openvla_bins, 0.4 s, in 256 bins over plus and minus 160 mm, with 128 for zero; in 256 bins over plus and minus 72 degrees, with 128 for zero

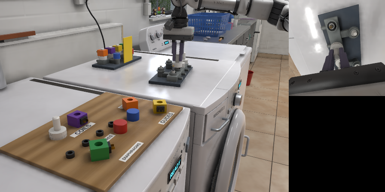R 132 -153 1024, 1 93 36, -94 -11 31, 15. Base. Camera 317, 0 -93 -36

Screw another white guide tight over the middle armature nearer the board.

128 136 131 128 128 128 16 128 128 128
